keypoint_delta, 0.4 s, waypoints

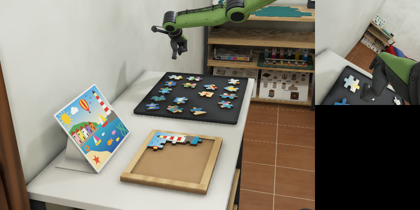R 80 512 1702, 3 100 2, 38 -3 92, 30, tips 16 15 107, 16 78 108, 6 43 74, -10 40 66. Base. Camera 623, -1 40 91, 100 3 0

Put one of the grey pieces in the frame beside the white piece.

R499572499500499497503499505t500500501i500500500m500500499r500500499 B500500500
